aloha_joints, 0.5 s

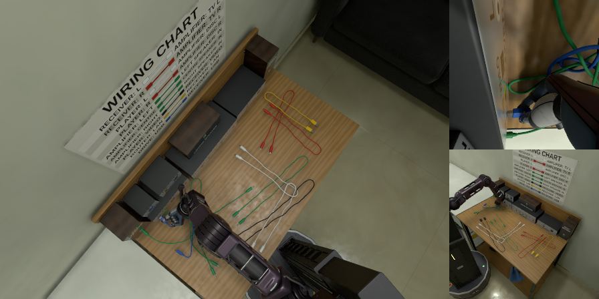R joints 149 67 117 86 82 50 -120, 283 -623 40, 93 -32 -19, -6 37 -93, 0, tips 5 38 103, 14 50 107, 5 38 53, -8 36 48, -18 35 43. Torso joints 567. Base. Camera 81 -462 1240, -15 -19 -97, -79 62 0
[2.600, 1.164, 2.036, 1.503, 1.431, 0.871, -2.093, 0.00, 0.005, 0.038, 0.103, 0.014, 0.050, 0.107, 0.005, 0.038, 0.053, -0.008, 0.036, 0.048, -0.018, 0.035, 0.043, 0.567, 0.000, 0.000, 0.000]

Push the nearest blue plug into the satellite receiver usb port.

[2.596, 1.163, 2.045, 1.482, 1.424, 0.869, -2.076, 0.00, 0.015, 0.057, 0.095, 0.018, 0.022, 0.095, 0.005, 0.038, 0.053, -0.009, 0.036, 0.048, -0.018, 0.035, 0.044, 0.567, 0.000, 0.000, 0.000]
